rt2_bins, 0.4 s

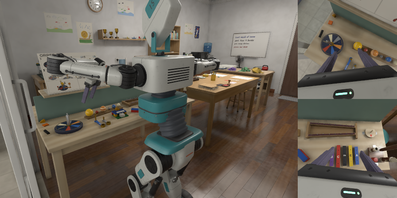R 420 -386 180, 49 -7 -87, -15 -99 0, 106. L 479 279 175, 34 24 -91, 62 -79 3, 86. Base. Camera -613 667 517, 73 -62 -30, -65 -76 0

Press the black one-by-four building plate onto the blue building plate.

0 128 128 128 128 128 128 44 137 205 128 127 132 206 84 128 128 128
